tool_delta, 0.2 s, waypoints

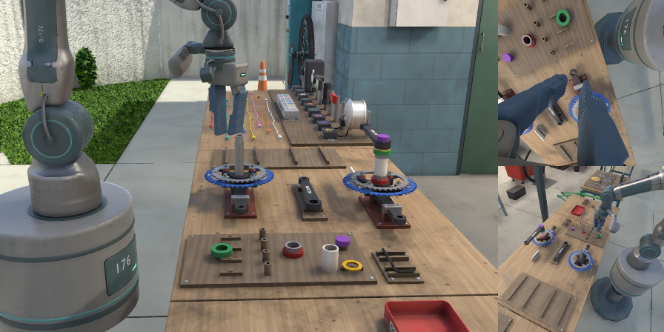R -58 287 1121, 2 100 -1, -80 2 61, 24. Base. Camera 513, 0 32 95, 100 0 0

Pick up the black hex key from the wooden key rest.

R500500500 B514448500
